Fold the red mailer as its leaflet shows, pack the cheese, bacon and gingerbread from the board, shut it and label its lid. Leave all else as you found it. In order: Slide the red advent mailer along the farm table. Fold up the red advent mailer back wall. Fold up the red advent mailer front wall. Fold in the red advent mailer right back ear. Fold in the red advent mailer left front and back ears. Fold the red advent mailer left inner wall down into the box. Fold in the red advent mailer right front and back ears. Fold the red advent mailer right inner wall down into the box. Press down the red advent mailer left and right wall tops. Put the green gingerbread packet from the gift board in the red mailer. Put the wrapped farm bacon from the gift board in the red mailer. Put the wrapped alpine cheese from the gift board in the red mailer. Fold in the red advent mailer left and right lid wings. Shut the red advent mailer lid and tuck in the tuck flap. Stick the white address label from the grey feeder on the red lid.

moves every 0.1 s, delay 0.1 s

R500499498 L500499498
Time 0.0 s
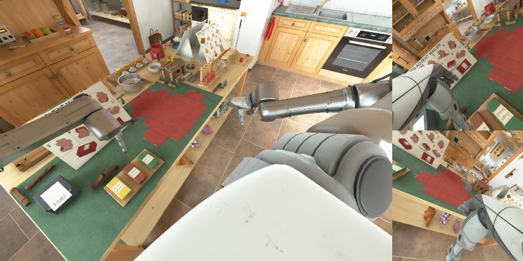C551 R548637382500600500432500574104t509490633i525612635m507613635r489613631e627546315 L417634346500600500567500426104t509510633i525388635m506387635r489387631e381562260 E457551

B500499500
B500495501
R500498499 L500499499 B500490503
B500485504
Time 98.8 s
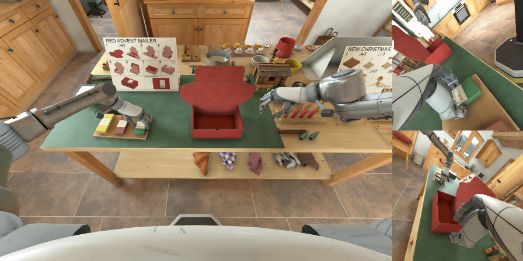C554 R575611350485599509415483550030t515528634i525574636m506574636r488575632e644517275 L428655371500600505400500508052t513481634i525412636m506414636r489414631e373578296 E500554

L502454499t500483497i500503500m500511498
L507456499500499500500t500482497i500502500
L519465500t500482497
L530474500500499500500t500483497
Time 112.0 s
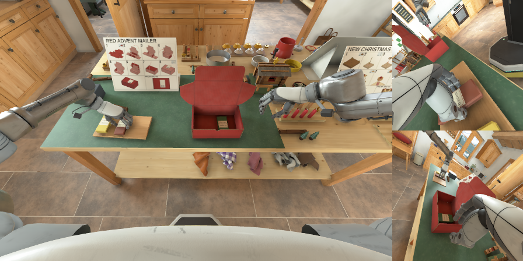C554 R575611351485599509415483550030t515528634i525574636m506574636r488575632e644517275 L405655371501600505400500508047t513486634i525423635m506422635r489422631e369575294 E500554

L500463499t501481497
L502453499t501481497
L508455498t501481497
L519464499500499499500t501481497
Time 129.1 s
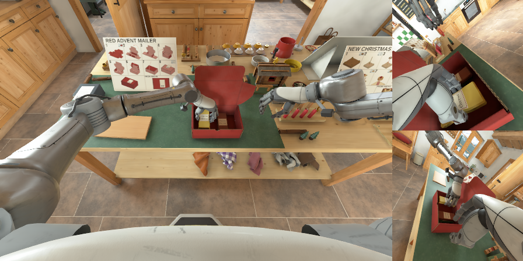C554 R575610350485599509415483550030t515528634i525574636m506574636r488575632e644517275 L516646372500600505400500502046t511493634i525431636m507429636r488427631e420583323 E500554

L501521499t502476498
L500515498t502477498
L497507499t502481499i499505498m499502499r500497500
L495501499t501488500i500491500m500491500r500490500
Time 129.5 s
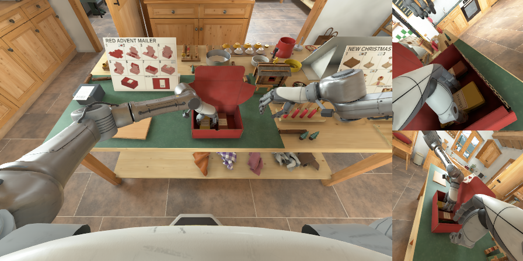C554 R575610350485599509415483550030t515528634i525574636m506574636r488575632e644517275 L517656372500600505400500501046t511493634i525431636m507429636r488427631e423588321 E500554

L493501499t501494500i500482499m500485499r500487500
L493501499i500483499m500485499r500487500
L494500498t501497500i500485499m500488499
L495497498i500489500m500495500
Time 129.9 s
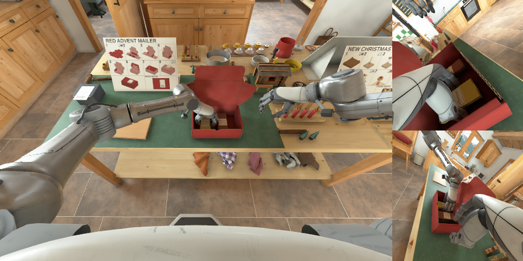C554 R575610350485599509415483550030t515528634i525574636m506574636r488575632e644517275 L515657373500600505400500501055t512488634i525417635m507415635r488415631e422588321 E500554

L497483499t500499500i500493500m500499500e496489504
R499497500500501500500 L498467499t500501500i500501500m500502500e493481508
R496492504500505500500 L498456499500499500500t500501500i500504500m500501500
R492486509500509500500 L498455498499498499500t500498500i500502500m500501500r500502500
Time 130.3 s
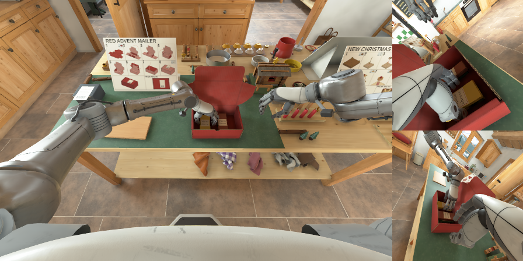C554 R575611351485598509416483551030t515528634i525574636m506574636r488575632e644517275 L514651373500600505400500501062t513486634i525407635m507410635r488411631e418585322 E500554

R491482513500512499500 L497462499497495498500t501495500i500504500m500504500r500505500
R491482514500513499500 L495474499496491496500i500505500m500505500
R491482513500512500500 L493486498494487495500t501496500m500505500r500505500
R491482513500512500500 L492494498493484494500t500497500i500505500m500504500
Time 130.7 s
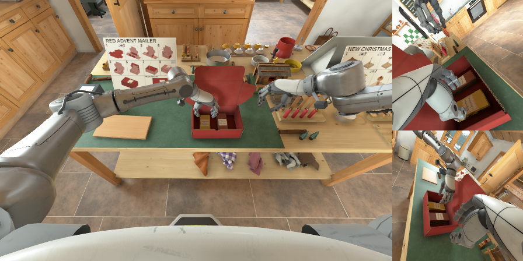C554 R572604356487599510425483563030t515528634i525574636m506574636r488575632e642512277 L513635372503600502400503494054t513483634i525412635m507414635r488415631e413579323 E500554

R491482513500512499500 L492498497492483493500t499500500i500501500m500501500
R491483513500512499500 L492498497493483493500t500495499i500503500m500501500
R491482513500512500500 L492498497493483493500t500499500i500501500m500501500
R492482513500512500500 L492498497493483493500t500498500
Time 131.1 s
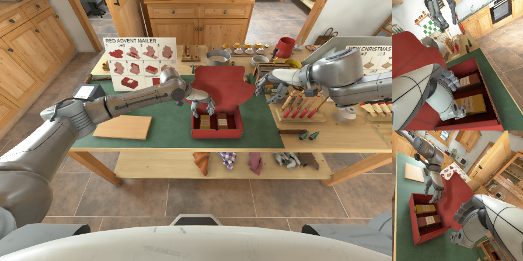C554 R569598361489599512435484574030t515528634i525574636m506574636r488575632e638506280 L511634371511599494404509473049t513481634i525416635m507417635r488417631e407583319 E500554

R491482513500512499500 L492498497493483494500t500493500i500504500m500503500
R491483513500512499500e486486512 L492498496493483494500t500501500i500502500m500501500
R491482514500512499500e488490511 L492498496493483493500m500499500
R492482513500513499500e488492511 L491499497493483493500m500499500
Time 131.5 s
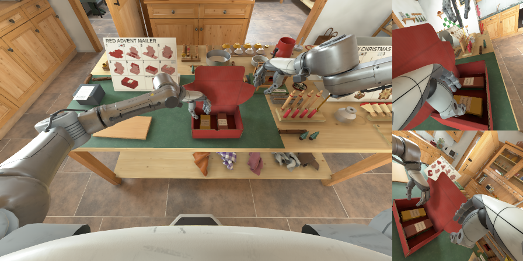C554 R566591368492599513451485586030t515528634i525574636m506574636r488575632e633499283 L508633370524596487417513446040t514476634i525419635m507420635r488417631e402589313 E500554

R491482513500512499500e488492511 L492499497493483493500m500499500
R491483513500512499500e488494512 L492499496493483493500
R491482513500512499500e488495513 L492499496493483493500
R491482513501512500500e488496513 L492498496493483494500
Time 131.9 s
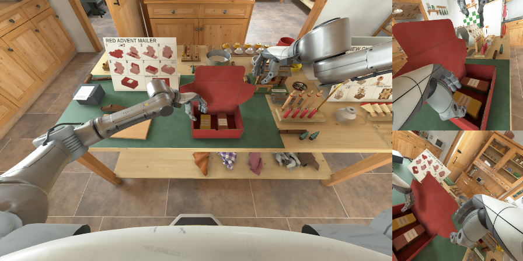C554 R563584374495599513467486593030t515528634i525574636m506574636r488575632e629496287 L505632369537592485435514426045t514480634i525419635m507418635r488418631e399597306 E500554

R491482513501512500500e488498513 L493498496493483494500
R491483513500512499500e488499514 L493499496493483493500
R491483513500512499500e487500515 L492499496493483493500
R490484514500512499500e486499516 L492499495493484494500
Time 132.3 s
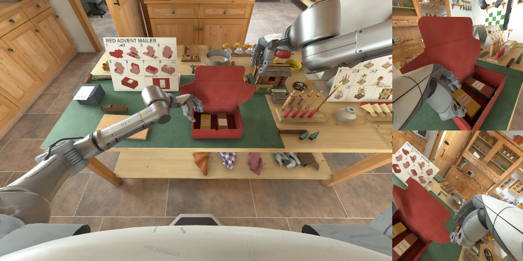C554 R560577380497599514484486598030t515528634i525574636m506574636r488575632e625494291 L502632368549586486457510410045t514480634i525419635m507418635r488418631e398606297 E500554

R487487513500510499500 L493499495493484494500
R483492512500508499500 L493499496492483493500
R479499511501505500500 L493498496493483493500
R475504510501502500500 L492499496493483494500
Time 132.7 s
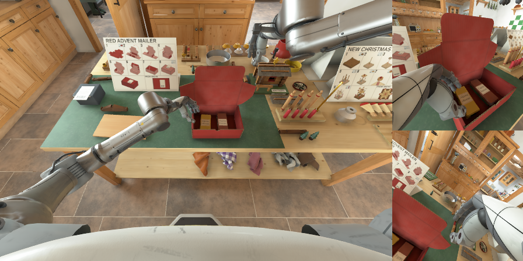C554 R555572387500599513499487599030t515528634i525574636m506574636r488575632e618493298 L500631367560579490480502402045t514480634i525419635m507418635r488418631e401615289 E500554

R473507510 L494500495493483494500
R472509509 L494503495493484494500
R471510509e474505522 L495513496495488496500
R473509508 L497520496496492497500
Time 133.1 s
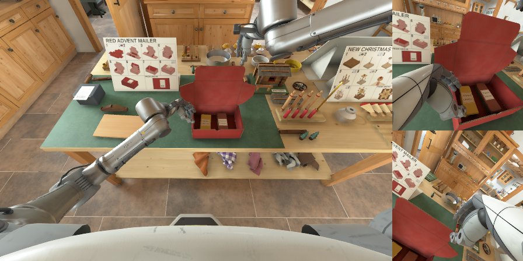C554 R546574391500599513501487599030t515528634i525574636m506574636r488575632e609494306 L498631366568574497502493400045t514480634i525419635m507418635r488418631e406622280 E500554

R483505505 L498516498498495498500
L500506499
R500499499
hold
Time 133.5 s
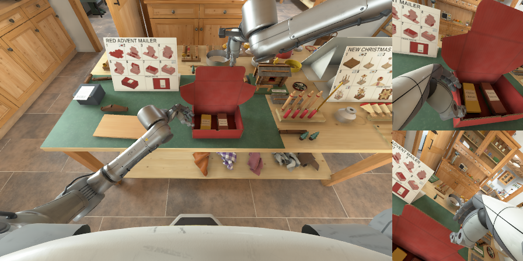C554 R537578394500599514501486599030t515528634i525574636m506574636r488575632e603495311 L496637366571570501513488402045t514480634i525419635m507419635r488418631e409626275 E500554

hold
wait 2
Lm500499501
hold
hold
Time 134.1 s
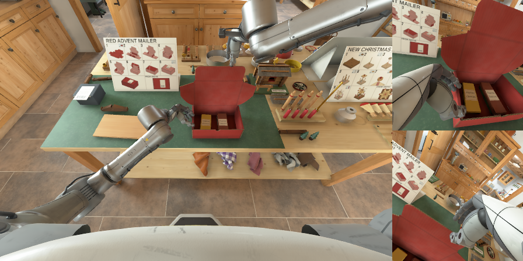C554 R537578394500599514501486599030t515528634i525574636m506574636r488575632e603496311 L496637366571571501513489401045t514480634i525419635m507419635r488418631e409626275 E500554

hold
hold
hold
hold
Lm499499501
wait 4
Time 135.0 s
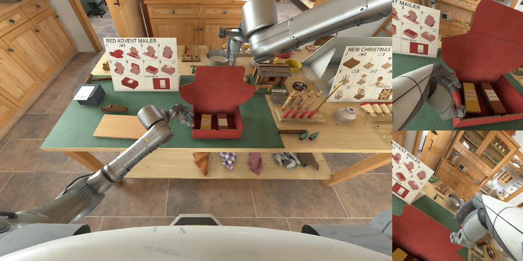C554 R537578394500599514501486599030t515528634i525574636m506574636r488575632e603496311 L496637366571571501513489401045t514480634i525419635m506419635r488418631e409626275 E500554

Lm500498501
hold
hold
hold
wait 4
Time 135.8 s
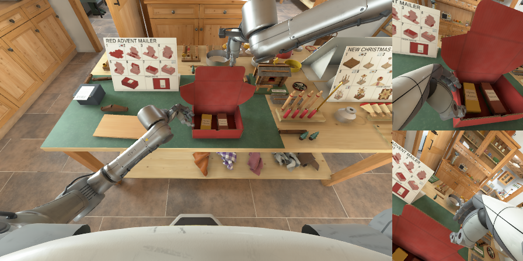C554 R537578394500599514501486599030t515528634i525574636m506574636r488575632e603496311 L496637366571571501513489401045t514480634i525419635m506419635r488418631e409626275 E500554

Lm501498500
hold
hold
Lm500498501
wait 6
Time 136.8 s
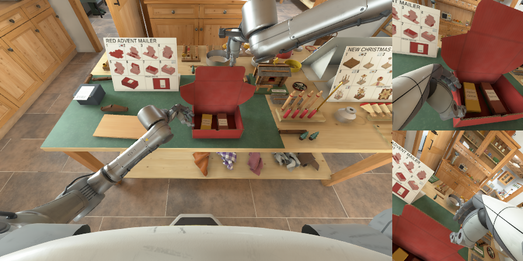C554 R537578394500599514501486599030t515528634i525574636m506574636r488575632e603496311 L496637366571571501513489401045t514480634i525419635m507418635r488418631e409626275 E500554

Lm499498501
hold
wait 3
Lm500498501
hold
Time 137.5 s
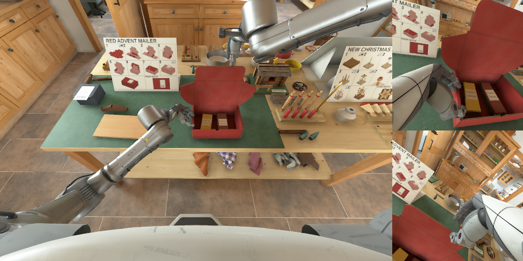C554 R537578394500599514501486599030t515528634i525574636m506574636r488575632e603496311 L496637366571571501513489401045t514480634i525419635m506418635r488418631e409626275 E500554

hold
hold
hold
hold
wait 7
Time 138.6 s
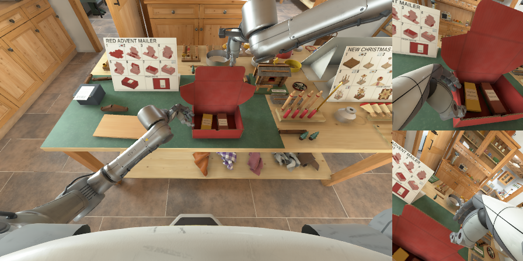C554 R537578394500599514501486599030t515528634i525574636m506574636r488575632e603496311 L496637366571571501513489401045t514480634i525419635m506418635r488418631e409626275 E500554

hold
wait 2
R500509500498501500500t500502501i500497500m500496500r500496500 L501506499m501498501
R500519501497501500500t501504501i500495500m500494500r500494500 L501511499
R500524501496500500500t501504500i500494500m500494500r500494500 L501516499
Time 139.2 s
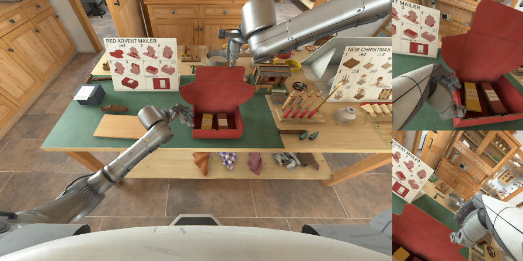C554 R537580394500599512501488599027t515529634i525572636m506572636r488573632e603496312 L496638366571570502513489401045t514480634i525419635m508419635r488418631e409627275 E500554

R501524502496500500500t501506500i500494500m500494500r500494500 L502518499m499497502e500501499
R502523502496500500500t500504499i500498499m500499499 L503518498m499496503e500501500
R501523502496500500500t501510497i500496498m500497498 Lm498495503e502502499
R501515503t500502500i500498500m500498500 Lm498495504
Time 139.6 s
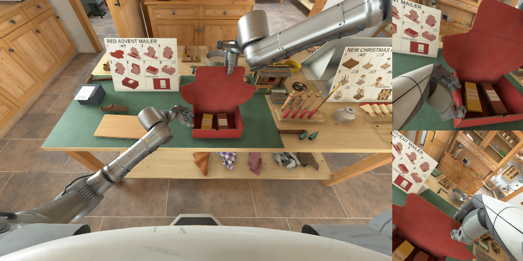C554 R537590396500600506501494600015t516535634i525566635m506567635r488566632e601502317 L496639367572570502513490401045t514480634i525419635m508420634r488418631e408626276 E500554

Rt500503499i500498500m500499500
Rt500508498i499495499m500497499 Lm499495503
Rt500498500i500500501m500499500r500498500 Lt500500501
Rt500500502i500498501m500496501r500494500
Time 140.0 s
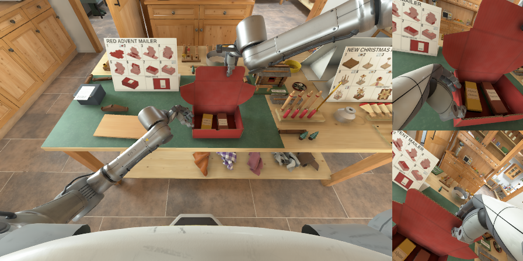C554 R537593396500600505501495600005t517542632i524562634m506564634r488565632e601504318 L496639367572570501513487402046t514480633i525419635m505418636r488418631e408626276 E500554

Ri501498501
Rt500502501i500495500m500495500r500494499 Lt500500501m501497501
Rt501505500i500494500m500494500r500495499 Lt500500502
Rt501506500i500495500m500495500 Lm502498501
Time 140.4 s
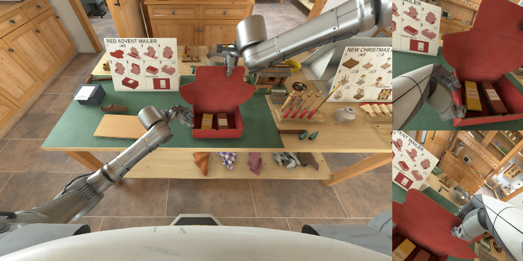C554 R537593396500600505501495600003t517540635i525559636m506560635r488559631e601504318 L496639367572569500513487402046t514480633i525418635m505417636r488418631e408626276 E500554

R501500500501500500500t500502500i500498500m500500499r501500500 L503516499502501502500
R501501496508500500500t501509496i499496498m500499498r500499499 Lt500501501
R501501493515500500500t502517493i498492496m500496497r500497499 Lm502499500
R501502491519500500500t502522491i498489495m500494498e517520498 Lt500501501m503499500
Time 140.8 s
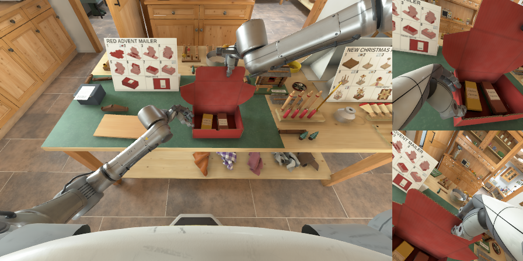C554 R537593395500600510501490600000t517541635i525557636m506558635r489558631e602505318 L496639367572570499513486402045t514480635i525419635m505417636r488418631e408626277 E500554

R501502491520500500500t502520492
R501502490520500500500t502520492r500495498 Lm503499500
R500503491519500501500t502520492 Lt500501500i500499500
R500504491519500501500t502520492m499494497 Lm502500500
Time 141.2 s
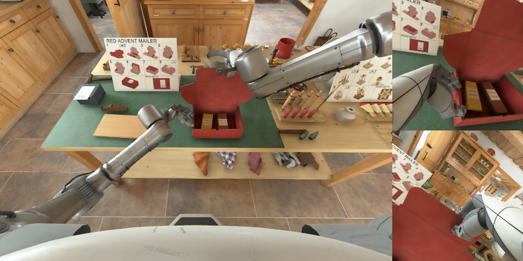C554 R538593392501592540501460592000t517543634i525557635m507557635r488558632e609514317 L496638367572570499513486402046t514480635i525419635m507417636r488418631e408626277 E500554

R500505491520500501500t502520492e503527505 Li499499501
R500507492520500500500t502520492i497489495e499527507 Lt500501500
R500508493520500500500t502520492e496530508 Li499498501m501501500
R500509493520500500500t502520492e494532508
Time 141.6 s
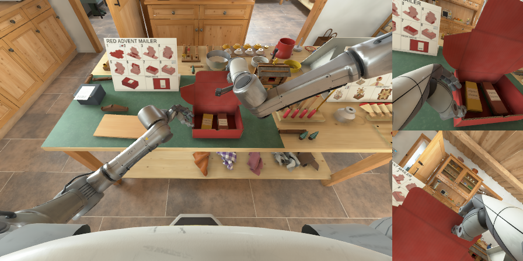C554 R537593389501579561501439579000t517543634i525557635m506557635r488558632e610525319 L496639367572570500513486402046t514480634i525419636m507417636r488418631e408626277 E500554

R500510494520500501500t502520492r501494497e493532508
R500511495520500501500t501520492e494538506 L503516498
R500512496520500500500t501519492e497545503 Lm501502500e503506495
R500513496520500500500t501519492e498548500 Li499497500
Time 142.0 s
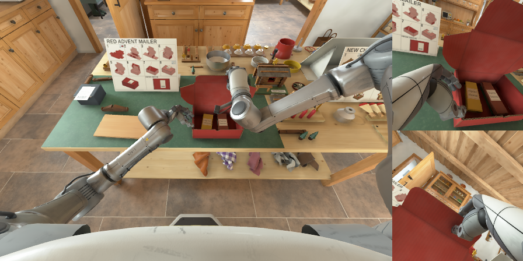C554 R537595387501556583501417556000t517543634i524558635m506558635r489559632e608537322 L496638367572569501513487402046t514480634i525419636m507417635r488418631e408625277 E500554

R500513496520500501500t501518493e499548497 Lt500501501
R500514496520500501500t501518493e498551494 Lm501503500
R500514497520500500500t501518493e498552491
R500515499520500500500t501518493e497551489
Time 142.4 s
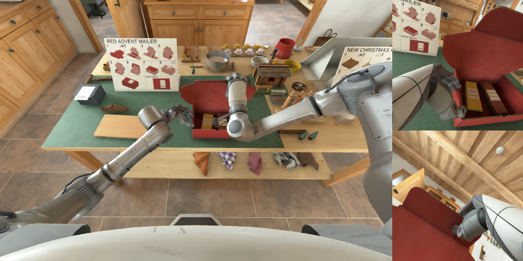C554 R537597385501534594500406534000t517544634i524558635m506558635r489559632e608556321 L496639367572570500513487402046t514480634i525419635m507417635r488418631e408626277 E500554

R500515499520500500500t500518493e495548488 Lt500501501i499497500
R500514499519500501500t500517493e493545487 Lm501504499
R500513500518499501500t500513495i499490496m500494497r500495498e491541488
R500510500512499500500t500504499i500497499m500498499r500498499e493527492
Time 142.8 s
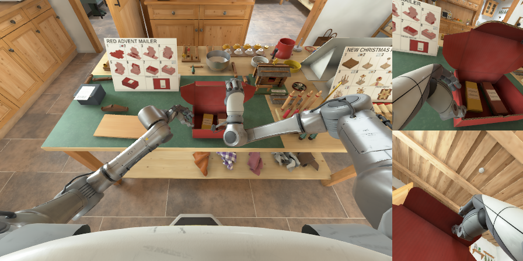C554 R537601384501503600500400503000t518544633i524558635m506558636r489559632e606575316 L496639367572570500513487402046t514480634i525419635m507417635r488418631e408626277 E500554

Rt500499500i500501500m500501500r500501500 Lt500501501i499496500m501504499
Lm501504500
Rt500499500i499500500r500501500 Lm501504500
Rt500499500i499500499m500500499 Lt500500501i500498500m500502500
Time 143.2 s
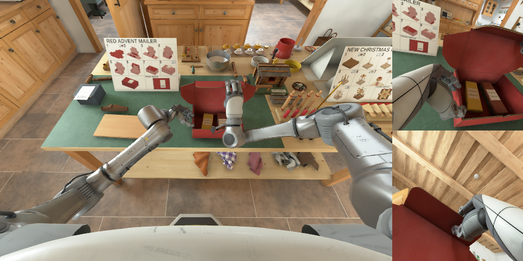C554 R537601384501496600500400496001t517543634i525561636m506561636r489562632e605581314 L496639367572570500512487402046t514480634i525419635m507418635r488418631e408626277 E500554

Rt499497500i499501499m500502499r500502499 Lt500495500i500502500
Rt499493500i500506499m500506499r500505499 Lt500493499i500504500
Rt498489500i500510499m500510499r500507499 Lt500493499
Ri501510499m500510499r500508499 Lt500494499
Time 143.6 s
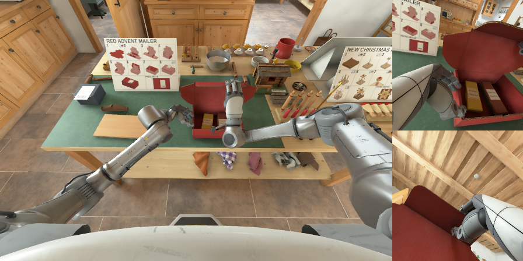C554 R537602384500496600500400496011t517538634i524566635m506565635r489566632e605581314 L496639367572570500512487402045t514480634i525420635m506418635r488418631e408626277 E500554

Ri501507499m500504500r500505500 Lt500495500
R500501501r500502500 Lt500496500i500499500
R500500499499501500500t499496501i500503500m501501501r500502500 Lt500496500m500501500
R500496488496501500500i500502500e511504491
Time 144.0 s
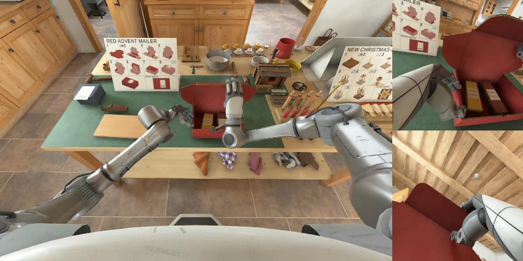C554 R537602384501496600500400496026t515531634i525575634m506572635r489572631e605582314 L496639367572570500513487402044t514480633i525422635m506418635r488418631e408626277 E500554

R501491476493500500500e522508481
R502488470491499500500t500499500i500499501e525507479
R503488473491499501500t500497500i500500501m500502500r500502500
R506490485490497503500t499494500i500502501m500506500r500506500
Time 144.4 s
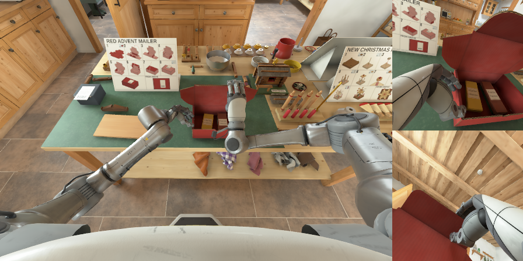C554 R537598374501507600500400507031t515528634i525577635m507574636r489575631e612583308 L496639367572570500512487402044t514480633i525421635m506418635r488418631e408626277 E500554

R511493497488495504500t499491500i500506500m500509500r500509500 Lt500495500i500501500
R515496506486493506500t498490499i500509500m500511499r500511500 Lt500495500
R517497510485492507500t498490500i500509500m500510500r500510500 Lt500495500
R517496512485492507500r500506500e525469490 Lt500495500
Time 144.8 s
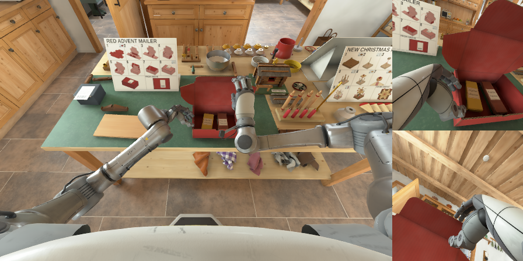C554 R542597373492526596506404526050t513518634i525584635m507584635r489585631e622578303 L496639367572570500512487402044t514480633i525421635m506418635r488418631e408626277 E500554

R517496512485492507500r500502500 Lt500495500
R516496512484492507500t500499500
R517497512484492507500 Lt500495500
R517496513484492506500
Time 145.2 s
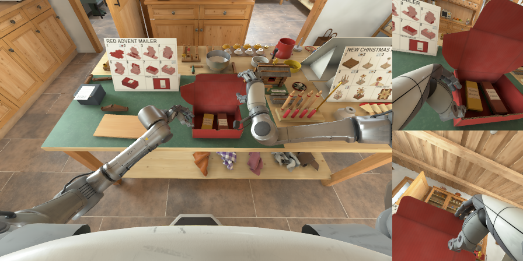C554 R548596378478545587511413548059t512513634i525588636m507589636r489589631e631565298 L496639367572570500512487402044t514480633i525422635m506418635r488418631e408626277 E500554

R517497513484492506500e518468485 Lt500496500
R517497513485492507500e515469486 Li500499500
R517498513485492507500m499500500
R517497514484492507500
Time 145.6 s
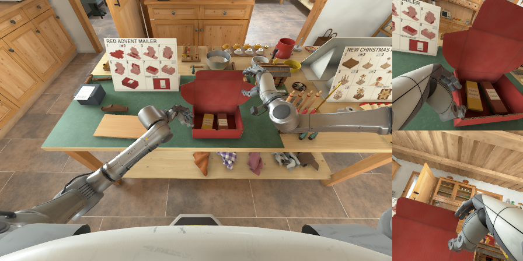C554 R554596382463559571513427567059t512513634i525588636m507589636r489589631e639553292 L496639367572570500512487402044t514480633i525422635m506418634r488418631e408626277 E500554

R518498514484492507500i500501500e511487484 Lt500495500i499500500
R518497514484492507500e509496485 Lt500494500m500502500
R517498514484492506500e508501486 Lt500494500i500501500
R517498514484492506500e505506490 Lt500494500
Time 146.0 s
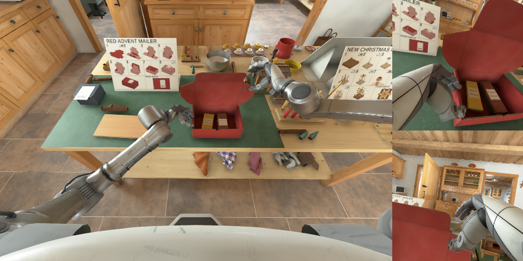C554 R561595387449569551510446584059t512513634i525589636m506589636r489589631e643547285 L496639367572570500512487402044t514480633i525422635m506418634r488418631e408626277 E500554

R517499514484492507500 Lt500494500
R517499515485493507500 Lt500494500
R516501515485493507500 Lt500494500
R513507520485494508500e492507513 Lt500495500i500499500
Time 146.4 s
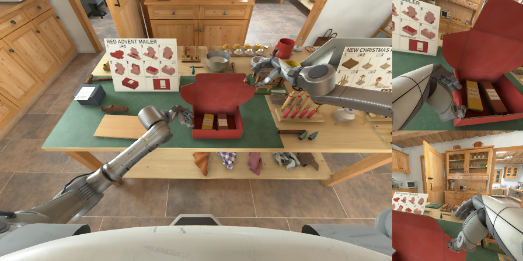C554 R568595392437573528505467594059t512513634i525589636m506589636r489589631e644549283 L496639367572570499512487402043t514480633i525422635m506418634r488418631e407626277 E500554

R510515526486495510500e486512522
R506523531486497511500e480519527 Lt500496501m501501501
R505528533487499512500e475526530 Lt500496501
R503532531488500511500
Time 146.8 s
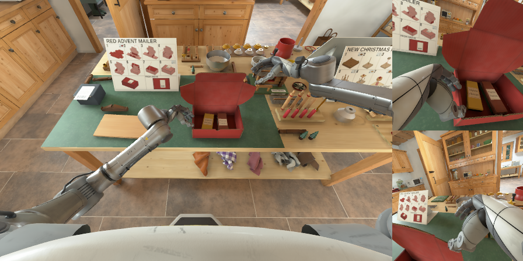C554 R571601402425566508501488599059t512513634i525589636m506589636r489589631e639554291 L496639367572570500512487402044t514480633i525422635m506418635r488418631e407626277 E500554

R502536525490500509500
R499541513 Lt500496500
R498544503498501501500
R498530499 Lt500497500i500499500
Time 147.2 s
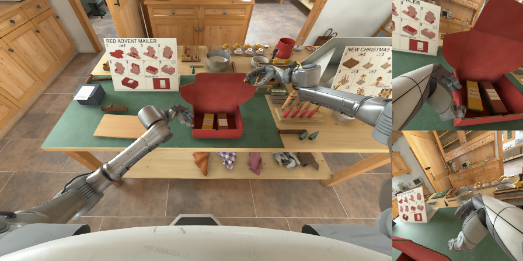C554 R572617409418557501501500600059t512513634i525589636m506589636r489589631e628566301 L496639367572570499513486402044t514480633i525422635m506419635r488418631e408626277 E500554

R499512499
hold
hold
hold
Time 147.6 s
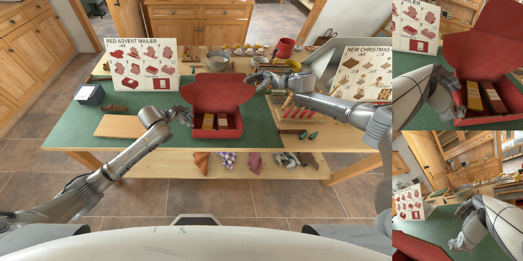C554 R571622409418557501501500600059t512513634i525589636m506589636r489589631e626571301 L496639367572570500513487402044t514480633i525421635m506419635r488418631e408626277 E500554

hold
R499501501
R499501502
R499501502
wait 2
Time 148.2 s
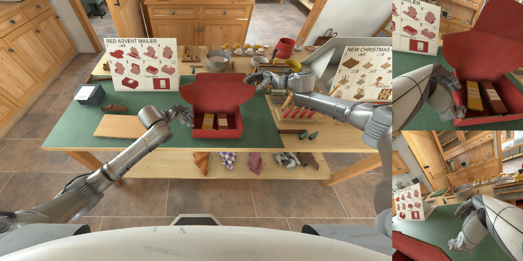C554 R571622410418557501501500600059t512513634i525589636m506589636r489589631e626571302 L496639367572570500513487402044t514480633i525421635m506419635r488418631e408626277 E500554

R499500497
R500500494
R501500493
R501501491
